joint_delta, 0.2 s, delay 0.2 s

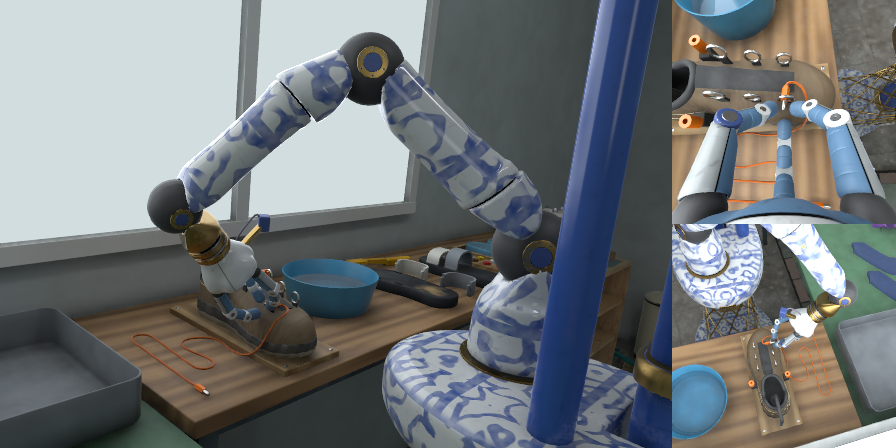R joints -37 42 12 95 -39 81 -80, 431 180 96, 6 -69 -72, -82 37 -43, 16, tips 0 -16 147, 14 8 147, -14 9 147. Torso joints 500. Base. Camera -271 763 431, 67 -72 -20, -71 -69 9

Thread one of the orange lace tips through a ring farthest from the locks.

R506502499505501494498485t500505498i494496497m506496497 B500500500
